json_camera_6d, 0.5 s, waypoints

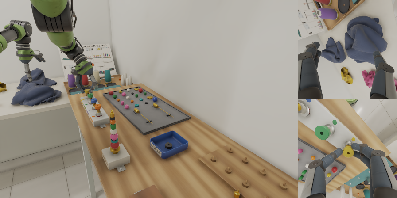R -319 -46 944, -1 92 40, -97 -10 22, 23, tips 0 -21 144, 12 18 146, -12 21 146. L -648 -171 1049, -5 53 84, -10 84 -54, 126, tips 0 75 145, 12 -74 147, -12 -74 147. Base. Camera 419, 1 -92 -40
{"right": {"position": [-0.319, -0.046, 0.944], "rotation": [-0.240, 0.390, -0.889, -0.971, -0.104, 0.217], "gripper": 0.023, "thumb": [0.000, -0.021, 0.144], "index": [0.012, 0.018, 0.146], "middle": [-0.012, 0.021, 0.146]}, "left": {"position": [-0.648, -0.171, 1.049], "rotation": [0.994, 0.113, -0.008, -0.100, 0.839, -0.535], "gripper": 0.126, "thumb": [0.000, 0.075, 0.145], "index": [0.012, -0.074, 0.147], "middle": [-0.012, -0.074, 0.147]}, "base": [0.000, 0.000, 0.000]}

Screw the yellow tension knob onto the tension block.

{"right": {"position": [-0.321, -0.076, 0.930], "rotation": [-0.222, 0.391, -0.893, -0.975, -0.096, 0.200], "gripper": 0.069, "thumb": [0.000, -0.044, 0.145], "index": [0.012, 0.042, 0.147], "middle": [-0.012, 0.043, 0.147]}, "left": {"position": [-0.648, -0.171, 1.049], "rotation": [0.994, 0.113, -0.009, -0.100, 0.839, -0.536], "gripper": 0.126, "thumb": [0.000, 0.075, 0.145], "index": [0.012, -0.074, 0.147], "middle": [-0.012, -0.074, 0.147]}, "base": [0.000, 0.000, 0.000]}
